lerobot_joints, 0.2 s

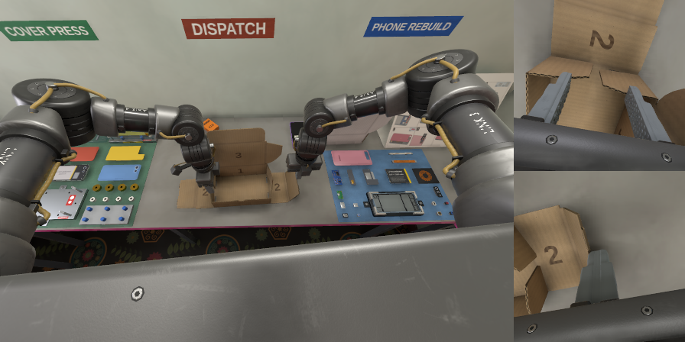R joints 83 25 -119 102 -60 -13 -13, 456 -201 73, 1 0 -100, -3 -100 0, 0. L joints 80 16 -113 98 -66 -14 80, 459 128 79, 1 1 -100, 100 -2 1, 62. Torso joints 854. Base. Head -6 60. Camera 113 -8 733, 50 -5 -87, -10 -100 0
{"right_j1.pos": 82.5, "right_j2.pos": 24.8, "right_j3.pos": -119.2, "right_j4.pos": 101.8, "right_j5.pos": -59.7, "right_j6.pos": -13.2, "right_j7.pos": -13.3, "right_grip.pos": 0, "left_j1.pos": 79.8, "left_j2.pos": 16.0, "left_j3.pos": -112.8, "left_j4.pos": 97.7, "left_j5.pos": -66.0, "left_j6.pos": -13.6, "left_j7.pos": 79.6, "left_grip.pos": 56, "t1.pos": 854.2, "forward.pos": 0.0, "left.pos": 0.0, "turn_left.pos": 0.0, "pan.pos": -5.6, "tilt.pos": 60.1}

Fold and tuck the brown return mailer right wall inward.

{"right_j1.pos": 81.3, "right_j2.pos": 18.1, "right_j3.pos": -117.3, "right_j4.pos": 98.4, "right_j5.pos": -61.3, "right_j6.pos": -12.5, "right_j7.pos": -9.4, "right_grip.pos": 0, "left_j1.pos": 78.6, "left_j2.pos": 15.9, "left_j3.pos": -113.3, "left_j4.pos": 96.3, "left_j5.pos": -64.9, "left_j6.pos": -13.9, "left_j7.pos": 78.5, "left_grip.pos": 57, "t1.pos": 852.8, "forward.pos": 0.0, "left.pos": 0.0, "turn_left.pos": 0.0, "pan.pos": -5.6, "tilt.pos": 60.1}
